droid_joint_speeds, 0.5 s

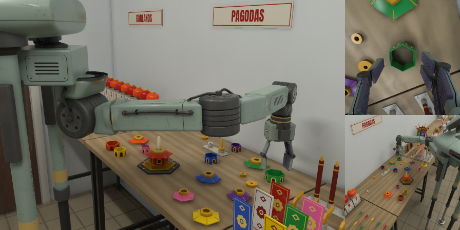R joints 26 95 -92 76 -84 90 -42, 820 125 59, -1 0 -100, 100 4 -1, 69. Torso joints 617. Base. Camera 402 -844 507, 7 96 -27, 100 -7 1

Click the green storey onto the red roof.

[0.01, -0.07, -0.06, 0.03, -0.07, -0.10, 0.03, 0.43, 0.000, 0.000, 0.000, 0.000]
